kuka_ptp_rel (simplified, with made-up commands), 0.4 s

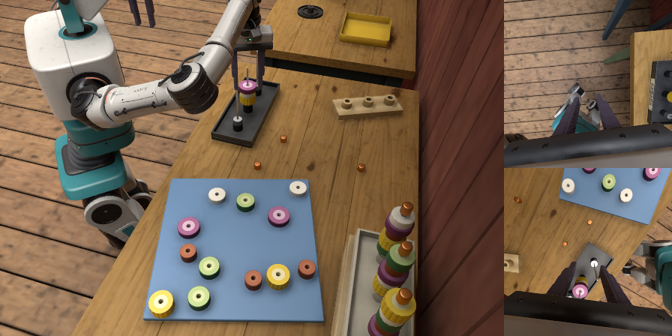R joints 123 44 -99 89 -66 104 -25, 465 -244 212, 0 0 -100, -95 32 0, 58. L joints 139 51 -93 121 -46 102 -54, 283 193 239, 1 0 -100, 79 -62 1, 40. Torso joints 384. Base. Camera 76 -1103 870, 29 62 -73, 91 -42 0

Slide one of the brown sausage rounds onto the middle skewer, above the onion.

R: PTP_REL {A1 0.17, A2 16.07, A3 -1.47, A4 10.14, A5 -4.50, A6 0.87, A7 4.61}
R: GRIP(53.0)
L: PTP_REL {A1 -0.01, A2 0.09, A3 -0.01, A4 0.03, A5 -0.02, A6 0.02, A7 -0.05}
